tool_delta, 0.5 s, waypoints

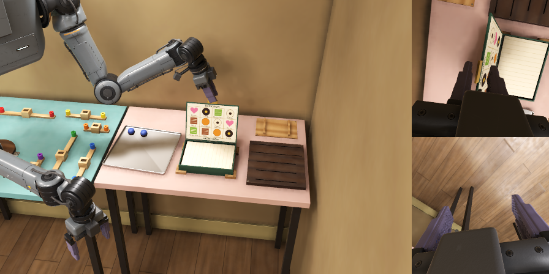R -331 1050 827, 0 100 0, -69 0 -72, 94. L 28 917 1406, 38 93 3, -13 8 -99, 26. Base. Camera 1131, 0 62 78, 100 0 0

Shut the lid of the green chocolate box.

R500500500 L496556509508501503500
